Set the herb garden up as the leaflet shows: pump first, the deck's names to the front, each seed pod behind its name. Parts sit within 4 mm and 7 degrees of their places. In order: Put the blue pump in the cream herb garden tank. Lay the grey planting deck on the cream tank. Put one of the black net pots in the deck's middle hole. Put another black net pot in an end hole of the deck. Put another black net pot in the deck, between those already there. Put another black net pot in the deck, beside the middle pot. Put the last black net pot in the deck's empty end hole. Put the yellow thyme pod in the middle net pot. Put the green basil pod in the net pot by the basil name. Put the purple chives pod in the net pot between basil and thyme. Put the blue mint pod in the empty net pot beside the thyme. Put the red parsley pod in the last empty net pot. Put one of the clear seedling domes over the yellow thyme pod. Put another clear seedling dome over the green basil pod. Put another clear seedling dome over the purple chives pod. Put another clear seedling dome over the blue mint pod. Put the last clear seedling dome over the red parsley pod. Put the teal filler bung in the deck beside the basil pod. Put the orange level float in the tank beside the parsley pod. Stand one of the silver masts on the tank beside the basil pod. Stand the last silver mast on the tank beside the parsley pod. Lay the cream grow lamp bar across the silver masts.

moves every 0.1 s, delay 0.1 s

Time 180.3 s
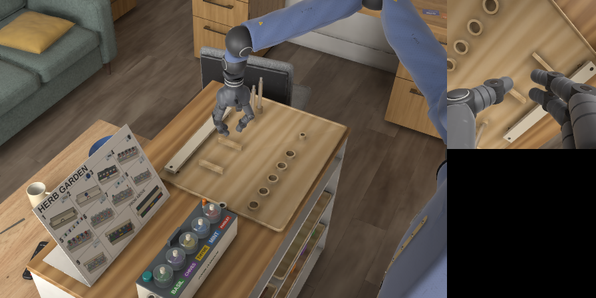C543 R509800604498600499401498483023t500476677i515522678m485522678e615682618

R518494551501497499500e516502506
R518494552501497499500e514504506
R518494553501497499500e511504505
R518494552501497500500e509503504
R518494552501498500500e506503503
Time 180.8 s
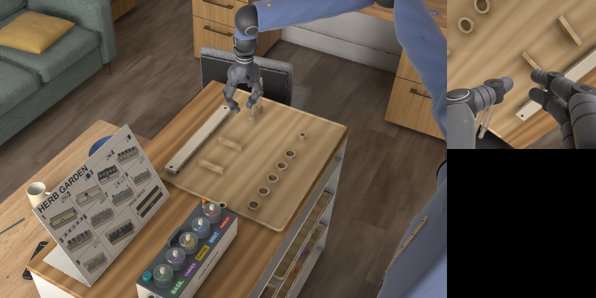C543 R518798633499600499403499477023t500476677i515522678m485522678e625683621

R518494551501498499500e503504502
R518495550501498499500e500506502
R517497548e498507502
R514501538501499500500e496506501
R510503525
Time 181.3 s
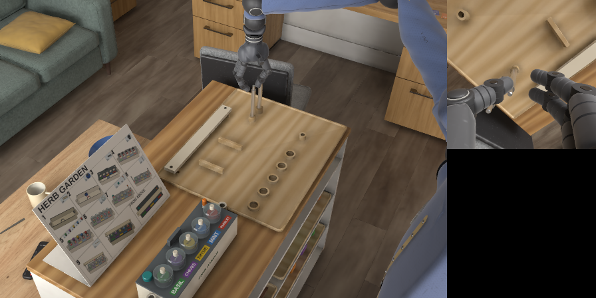C543 R527796661500600499404499474023t500476677i515522678m485522678e628684623

R505503512
hold
hold
hold
hold
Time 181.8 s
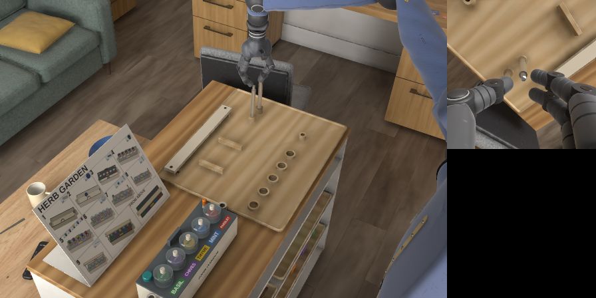C543 R529798668500600499404500473023t500476677i515522678m485522678e628685623

R501504499
R501511499
R500521498
R500526498e496527508
R501529498e497530509
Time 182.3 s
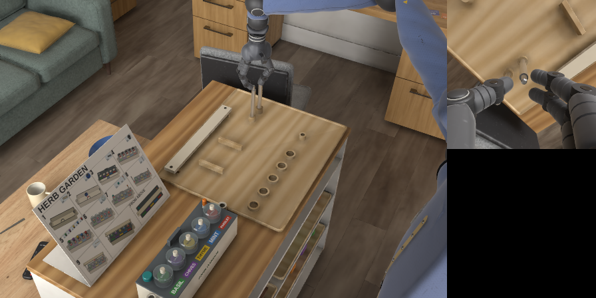C543 R529803668500600500404500473023t500476677i515522678m485522678e627688624

R501527499t500504500i500496500m500496500
R500520498t500505500m500495500
R501512498t500505500i500495500m500495500
R500504498t500505500i500495500m500495500
Rt500505500i500495500m500495500
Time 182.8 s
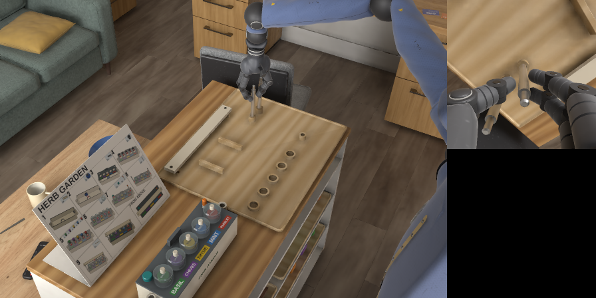C543 R529816668500600500404500473015t500481677i515519678m485518678e627697627

Rt500505500i500495500m500495500
Rt500505500i500495500m500495500
R501497499t500502500i500495500m500495500
R501491499t500499500i500501500m500494500
R500483498t500503499i500498499m500498499
